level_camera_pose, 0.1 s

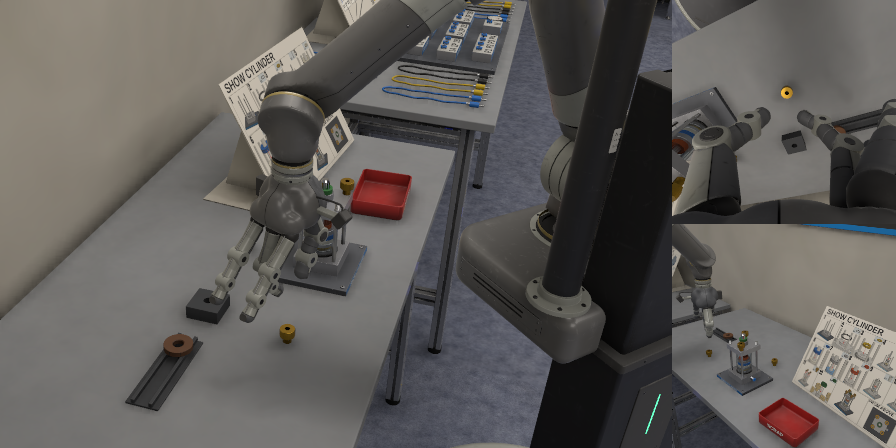R -33 698 1002, 0 100 1, -62 1 -79, 36, tips 0 -31 176, 30 124 157, 0 29 178, -30 124 157. Base. Camera 824, 3 51 86, 100 -6 0
R492674501500600501438501421036t500500500i500500500m500500500r500500500 B500500500

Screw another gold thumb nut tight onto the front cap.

R492683499500600500466500406036i500500501m500501500
